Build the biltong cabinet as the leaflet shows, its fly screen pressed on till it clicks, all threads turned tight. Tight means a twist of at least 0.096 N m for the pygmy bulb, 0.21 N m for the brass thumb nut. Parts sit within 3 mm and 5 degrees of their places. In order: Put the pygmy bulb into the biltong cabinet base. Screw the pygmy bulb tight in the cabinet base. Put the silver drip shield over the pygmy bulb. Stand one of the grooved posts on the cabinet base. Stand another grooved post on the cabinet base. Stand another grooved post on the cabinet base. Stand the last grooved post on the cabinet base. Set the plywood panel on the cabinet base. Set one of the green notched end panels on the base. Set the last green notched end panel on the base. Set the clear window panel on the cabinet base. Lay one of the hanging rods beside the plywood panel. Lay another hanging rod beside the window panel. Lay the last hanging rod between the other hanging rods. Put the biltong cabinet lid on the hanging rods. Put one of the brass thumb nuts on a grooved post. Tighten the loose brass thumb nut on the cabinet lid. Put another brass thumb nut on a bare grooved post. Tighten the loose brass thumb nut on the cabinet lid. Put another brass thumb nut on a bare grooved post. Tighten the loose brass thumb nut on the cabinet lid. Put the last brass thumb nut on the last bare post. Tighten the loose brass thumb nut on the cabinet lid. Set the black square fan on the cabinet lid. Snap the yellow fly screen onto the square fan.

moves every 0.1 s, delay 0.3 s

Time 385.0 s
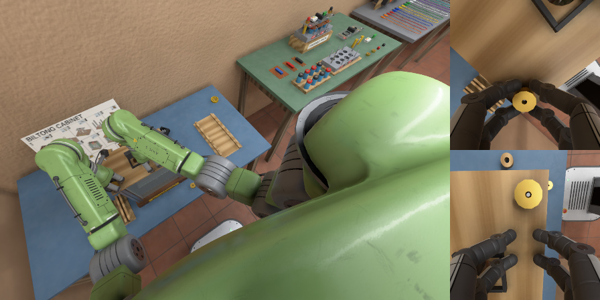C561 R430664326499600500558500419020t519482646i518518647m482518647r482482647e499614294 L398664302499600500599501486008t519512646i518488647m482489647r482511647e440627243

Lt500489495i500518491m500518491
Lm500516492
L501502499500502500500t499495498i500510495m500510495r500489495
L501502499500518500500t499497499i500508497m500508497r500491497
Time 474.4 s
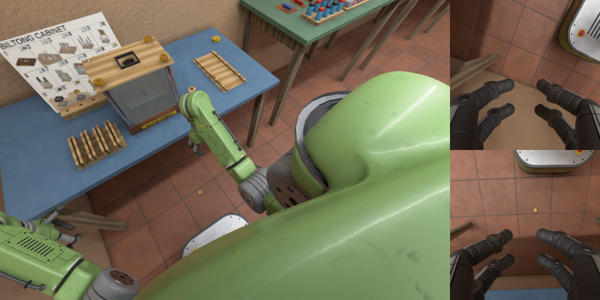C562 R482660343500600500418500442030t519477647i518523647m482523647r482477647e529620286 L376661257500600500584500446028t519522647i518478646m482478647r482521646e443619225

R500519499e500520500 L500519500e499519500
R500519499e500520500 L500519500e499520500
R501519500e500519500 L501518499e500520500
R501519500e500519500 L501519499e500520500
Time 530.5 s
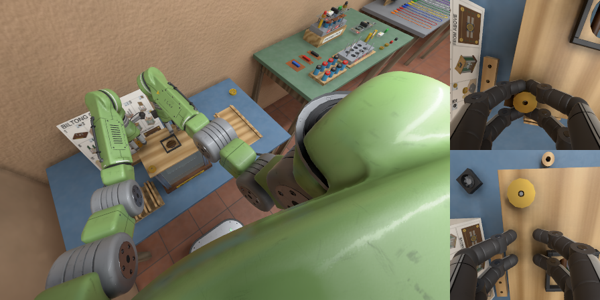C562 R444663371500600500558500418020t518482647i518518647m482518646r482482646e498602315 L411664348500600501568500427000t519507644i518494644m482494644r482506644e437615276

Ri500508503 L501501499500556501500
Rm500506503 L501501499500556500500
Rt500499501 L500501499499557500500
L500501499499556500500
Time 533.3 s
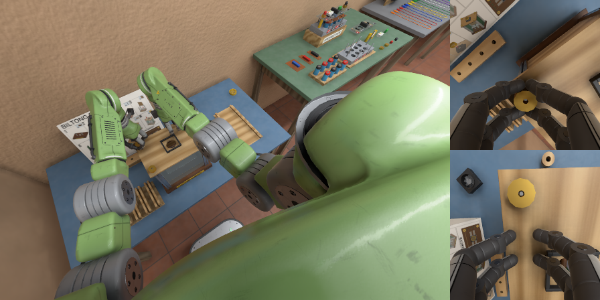C562 R444663371500600500558500418020t518482647i518518647m482518647r482482646e498602316 L411663348500600500600500492000t519508645i518492645m482494645r482507645e437602275

L500498500500456500500t500502500i500497500m500497500r500503500
L500500499500446500500
L500500500500444500500r500499500
L500500500500444500500
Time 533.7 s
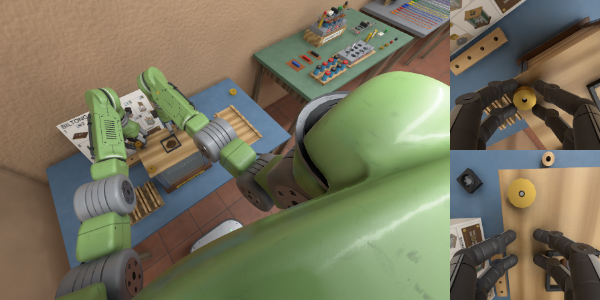C562 R444663371500600500558500418021t518482647i518518647m482518647r482482646e498602315 L411662348500600500599500514021t518518647i518482647m482482647r482519647e437602275

L500499500500444500500
L500499499500444500500
L501500500500444500500
Ri500508503 L500500500500444500500
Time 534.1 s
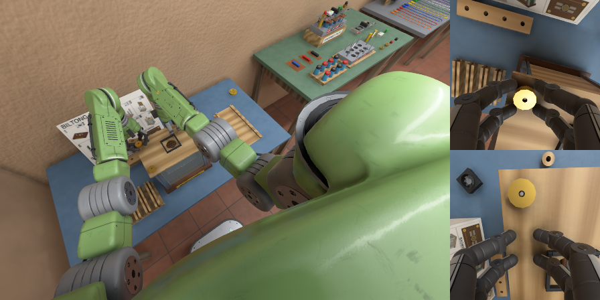C562 R444663370500600500558500418021t518482647i518518647m482518647r482482646e498602315 L411662348500600500558500582020t518518646i518482646m482482646r482518647e437605275

L500500500500444500500
L500500500500444500500
L501500500500444500500
L500500499500444500500
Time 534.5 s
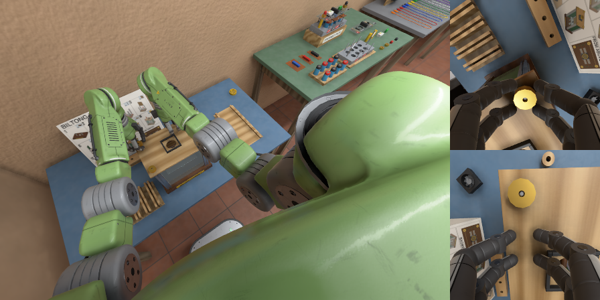C562 R444663370500600500558500418021t518482647i518518647m482518647r482482646e498602315 L411662348500600500479500598020t518518646i518482646m482482646r482518647e437608275

L500500499500444500500
L500500500500444500500
L501500500500444500500
L501500500500444500500
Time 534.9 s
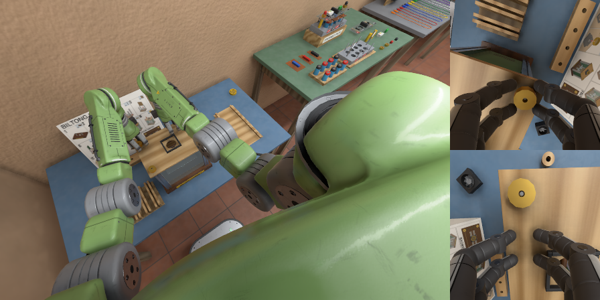C562 R444663370500600500558500418021t518482647i518518647m482518647r482482646e498602315 L411662348500600500414500551020t518518646i518482646m482482646r482518647e437610275

L500500500500444500500
L500499500500444500500
L500499499500444499500
L500500499500444499500
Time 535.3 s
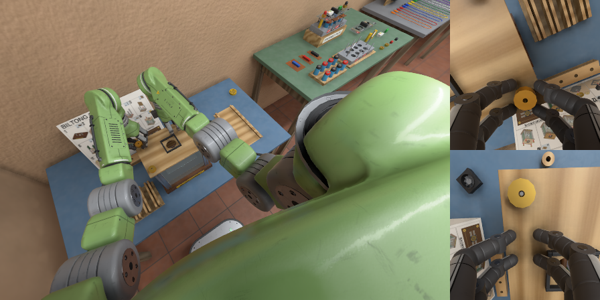C562 R444663370500600500558500418021t518482647i518518647m482518647r482482646e498602315 L411662348500600500404500472020t518518646i518482646m482482646r482518647e437612276

L500500500500444500500
L500500500500444500500
L501500499500444500500
L500499500500444500500
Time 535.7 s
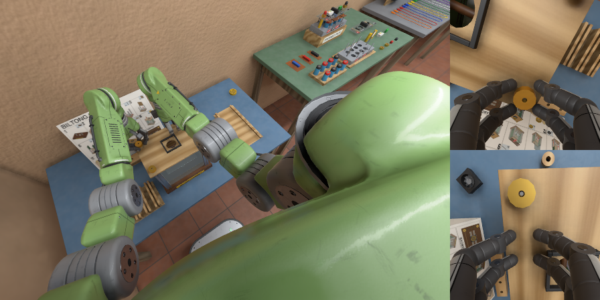C562 R444663371500600500558500418021t518482647i518518647m482518647r482482646e498602315 L411662348500600500456500410020t518518646i518482646m482482646r482518647e437613276

L500500500500445500500
L500500500500444500500
L501500499500448500500t500498500i500502500m500502500r500497500
L500500500500467500500t500495500i500505500m500504500r500495500
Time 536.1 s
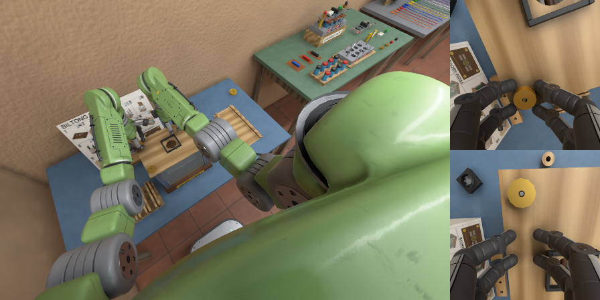C562 R444663370500600500558500418021t518482647i518518647m482518647r482482646e498602315 L411662348500600500535500406020t518518646i518482646m482482646r482518647e437614276

L500501499500488500500r500495500
L500502499t500495500i500505500m500504500r500495500
L501503499500500500500t500496500i500505500m500504500r500496500
L501503500m500504500r500497500
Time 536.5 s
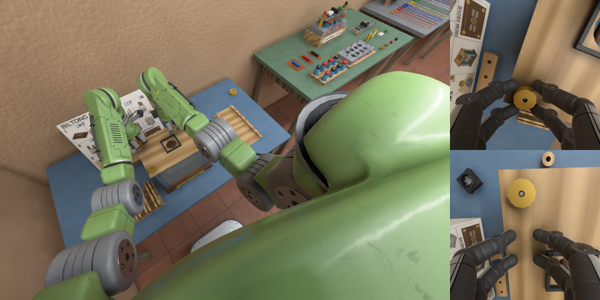C562 R444663370500600500558500418021t518482647i518518647m482518647r482482646e498602315 L411662348500600500582500443015t518515646i518485646m482484646r482515647e437615277

L500503500t500499500i500501500m500500501
Rm500507502 Lt500495498i500508497m500506498r500491497
L500504499t500490495i500515493m500513494r500484493
Lt500488494i500519490m500517491r500480490
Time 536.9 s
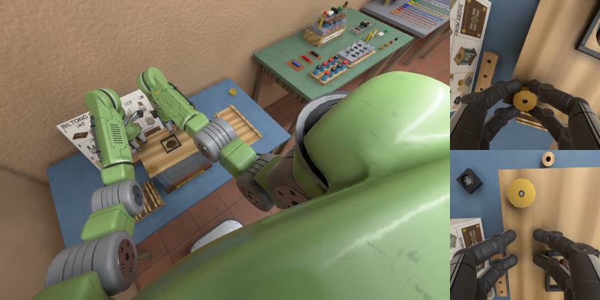C562 R444663371500600500558500418020t518482647i518518647m482518647r482482646e498602315 L411663348500600500582500443007t518511647i518488647m482488646r482512647e437615277

Li500518491m500514493
Rt501500500 L500501500500502500500t500490496i500515493m500513494r500486493
L500501500500518500500t500491496i500514494
L500501500500539500500
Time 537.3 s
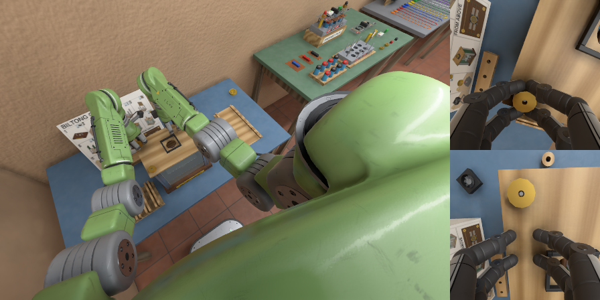C562 R444663371500600500558500418020t518482647i518518647m482518646r482482646e498602315 L411664348500600500582500443000t519507644i518493644m482493644r482506644e436615277

L500501500500552501500t499491496i500515493m500513494r500485493
L501501499500555501500
L501501499500555500500
L501501500499555500500
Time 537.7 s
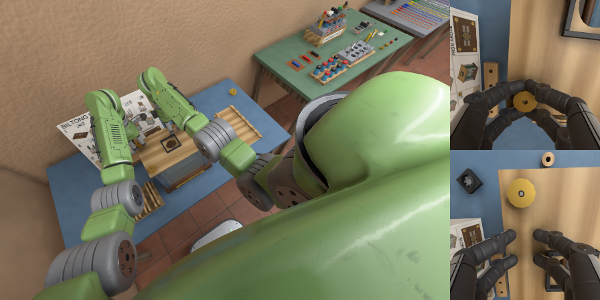C562 R444663371500600500558500418020t519482647i518518647m482518646r482482646e498602315 L411664348500600500556500417000t519506644i518493644m482495643r482505644e436615276

L501501500499555501500t499493497i500514494m500509495r500488494
L501501499500555501500t499494497i500513495m500508496r500489495
L501501499500555500500t499494498i500512496m500507497r500490496
L500501499500555500500t499495498i500511496r500491496
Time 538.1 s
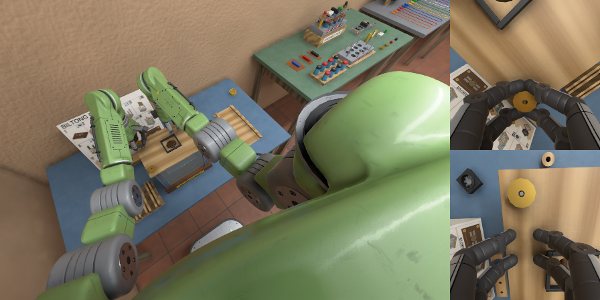C562 R444663371500600500558500418020t519482647i518518647m482518646r482482646e498602315 L411664348500600500479500402000t519505644i518493644m482495644r482504644e437614276

L500502499500555500500i500510496m500506497r500492496
L500502499500555501500t499497499i500508497m500503498r500495497
L500502499500555501500t499499500i500505499m500501500r500497499
L500502499500555501500t499500500i500504499m500500501r500498499
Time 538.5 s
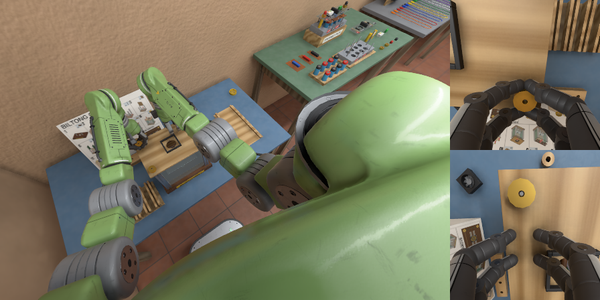C562 R444663370500600500558500418020t519482647i518518647m482518646r482482646e498602315 L411664348501600501415501447000t519506645i518493645m482495644r482505645e437613276

L500502499500555501500i500504499r500498499
L500502499500555500500t499500500i500503499m500499500r500499499
Rm500506503 L500502499500555500500t499501500i500502500m500498500r500499500
L500502499500556500500i500501500m500497500r500500501
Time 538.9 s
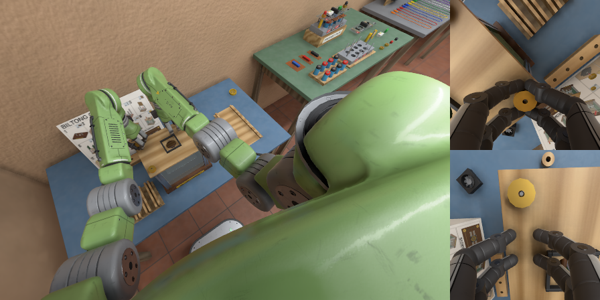C562 R444663371500600500558501418020t519482647i518518647m482518646r482482646e498602315 L411663348500600500403500525000t519506645i518492645m482494645r482506645e437612276

L500502499500556500500i500502500m500498501r500499500
Rm500507503 L500502500500555500500t499498500i500505499m500501500r500497499
Ri500509503 L500503500500555500500t499496499i500508497m500506498r500493497
L500503500500555500500m500505498
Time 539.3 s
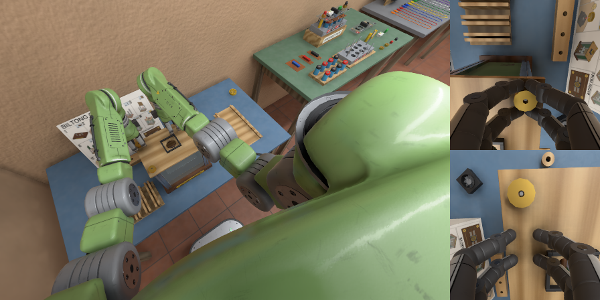C562 R444663371500600500558500418020t519482647i518518647m482518647r482482646e498602315 L411663348500600500451500587000t519507645i518491646m482492645r482508646e437610276

L500502500500555500500t499502501i500500501m500497501r500501500
L500502499500555500500
L500502500500555500500
L501503500500554500500
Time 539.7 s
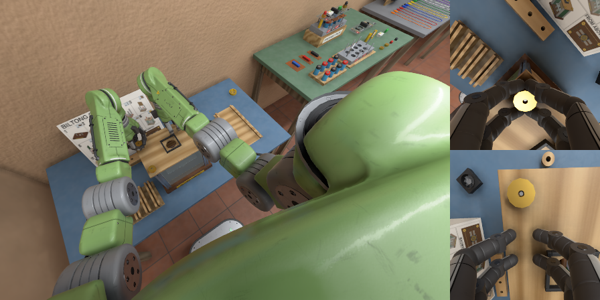C562 R444663371499600500558501418020t519482647i518518647m482518647r482482646e498602316 L411663348500600500529500596000t519506645i518492646m482493645r482507645e437608276

L501501500500537500500t500503500i500499500m500497500r500501500
L501500500500516499500t500507501i500495501m500494501r500505501
L501498500t500510501i500492500m500492501r500508501
L500497500500499500500i500492501m500493501r500508501
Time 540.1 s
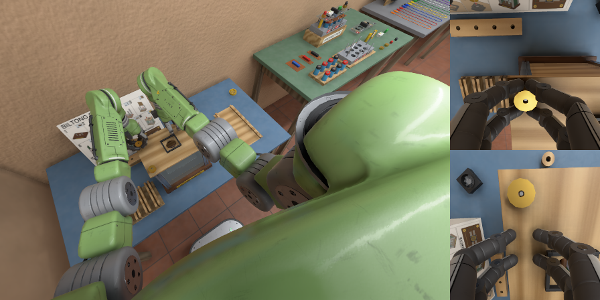C562 R444663371500600500558500418020t519482647i518518647m482518647r482482646e498602316 L411663348499600500587500549000t519507646i518491646m482491646r482509646e437606276

Ri500509503 L500497500500482500500t499505500i500494500
L500498500500460500500
L500499499500448500500
Rm500507502 L500499499500445500500
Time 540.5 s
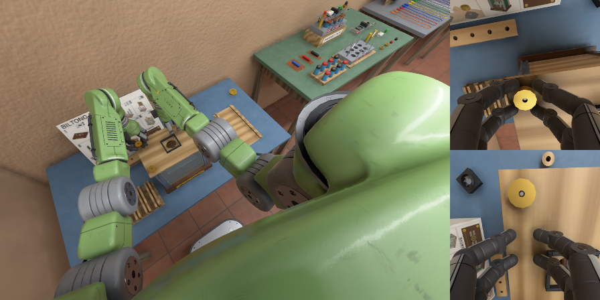C562 R444663370500600500558500418021t519482647i518518647m482518647r482482646e498602315 L411663348500600500589500546018t519517647i518484647m482483647r482516647e437605275

L500500500500446500500
L500500500500446500500
L501500500500445500500
L501500500500445500500
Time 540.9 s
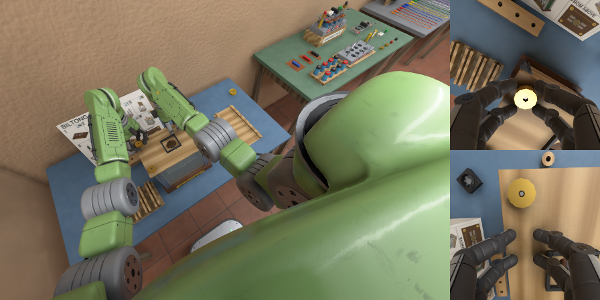C562 R444663371500600500558500418021t519482647i518518647m482518647r482482646e498602315 L411662348500600500534500594021t518518647i518482647m482482647r482518647e437607275

L501500500500445500500
L500500499500445500500
L500499500500445500500
L500499500500446500500
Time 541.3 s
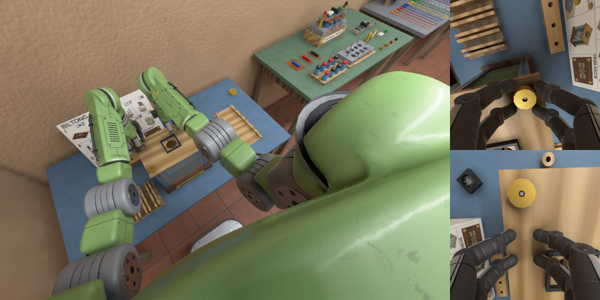C562 R444663371500600500558500418021t519482647i518518647m482518647r482482646e498602315 L411662348500600500456500590021t518518647i518482647m482482647r482518647e437609275

L501500500500446500500
L501501499500445500500
L500500500500445500500
L500499500500445500500
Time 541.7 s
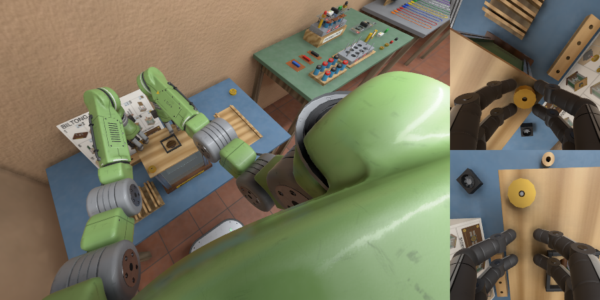C562 R444663371500600500558500418021t519482647i518518647m482518647r482482646e498602315 L411662348500600500405500531021t518518647i518482647m482482647r482518647e437611276

L500500500500446500500
L500500500500445500500
Ri500508503m500506502 L500500499500445500500
L501500499501445500500
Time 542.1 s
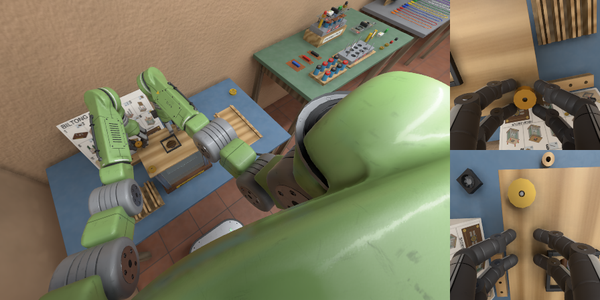C562 R444663371500600500558500418021t519482647i518518647m482518647r482482646e498602315 L411662348500600500412500452021t518518647i518482647m482482647r482518647e437613276

L501500500501445500500
L500499500500445500500
L500499500500445500500
L500500499500445500500
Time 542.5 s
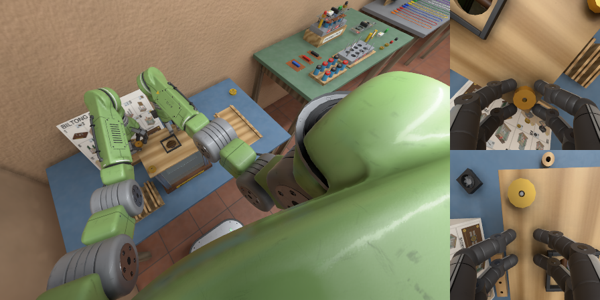C562 R444663370500600500558500418021t519482647i518518647m482518647r482482646e498602315 L411662348500600500473500404021t518518647i518482647m482482647r482518647e437614276

L500500500501445500500
L500500500501447500500t500498500i500502500m500502500r500497500
L501500499500463500500t500495500i500505500m500506500r500494500
Rm500506503 L501501499t500495500i500505500
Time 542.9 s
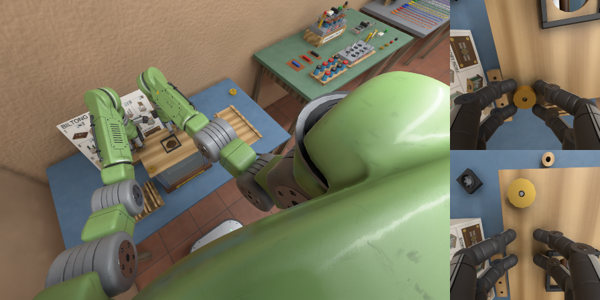C562 R444663370500600500558500418021t519482647i518518647m482518646r482482646e498602315 L411662348500600500551500414021t518518647i518482647m482482647r482518647e437615276

L500502500500497500500t500495500i500505500m500506500r500494500
L500503500m500502500r500498500
L500503500t500496498i500506498m500507497r500493497
L500503500t500491496i500512495m500513494r500486494
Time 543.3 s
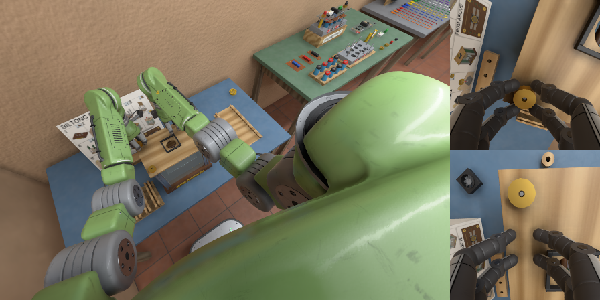C562 R444663370500600500558500418021t519482647i518518647m482518647r482482646e498602315 L411663348500600500582500443012t518514647i518486647m482487647r482513647e437615276

L500503499t500487494i500518491m500520490r500480490
Li500517492
L500502500t500489495m500517492r500483492
Lm500513494
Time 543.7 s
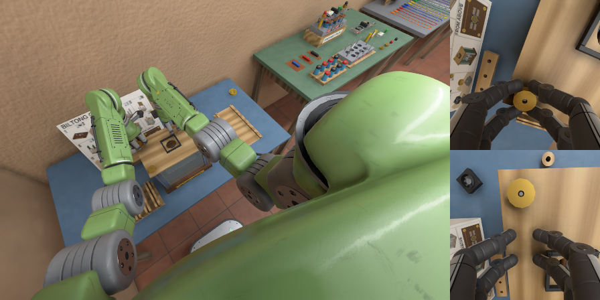C562 R444663371500600500558500418020t519482647i518518647m482518647r482482646e498602315 L411663348500600500582500443004t518510645i518490646m482491646r482509646e436616277

Rm500507502 L500502500500502500500r500485493
L500501500500518500500m500512494
L500501500500539500500m500514493r500484492
L500501500500551500500
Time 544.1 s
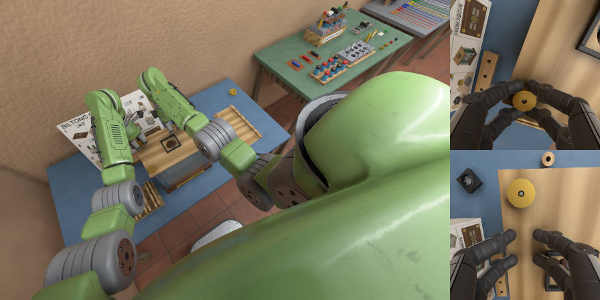C562 R444663371499600500558501418020t519482647i518518647m482518647r482482646e498602316 L411663348500600500582500443002t518509645i518491645m482494644r482507645e436616277

L500501500500554500500
Ri500509502 L501501499500554500500
L501501499500554500500
L500501500500554500500
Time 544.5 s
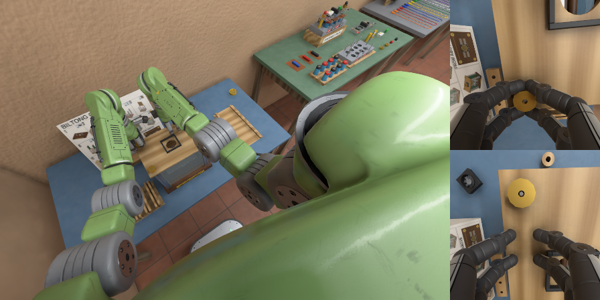C562 R444663371500600500558500418020t519482647i518518647m482518647r482482646e498602315 L411664348500600500539500408000t519506644i518493645m482494644r482507645e437615276

Rt499500500 L500501500500554500500
L501501499500554500500
L501501499500554500500
Ri500508503m500506503 L500501500499554500500
